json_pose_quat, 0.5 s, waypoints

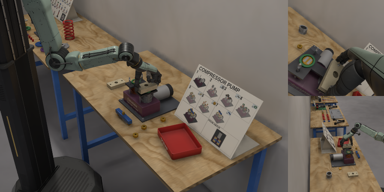R 541 178 169, 0 0 -100, 62 78 0, 99, tips 19 -1 150, 31 117 150, 8 117 150, -13 49 76. Base. Camera 1029 -1315 1103, -27 80 -54, 95 31 -1
{"arm": {"position": [0.541, 0.178, 0.169], "rotation": [0.000, 0.329, 0.944, -0.001], "gripper": 0.099, "thumb": [0.019, -0.001, 0.150], "index": [0.031, 0.117, 0.150], "middle": [0.008, 0.117, 0.150], "ring": [-0.013, 0.049, 0.076]}, "base": [0.000, 0.000, 0.000]}

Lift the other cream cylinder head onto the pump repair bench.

{"arm": {"position": [0.527, 0.191, 0.235], "rotation": [0.001, 0.329, 0.944, -0.001], "gripper": 0.084, "thumb": [0.020, 0.021, 0.152], "index": [0.030, 0.103, 0.152], "middle": [0.008, 0.105, 0.150], "ring": [-0.013, 0.050, 0.070]}}
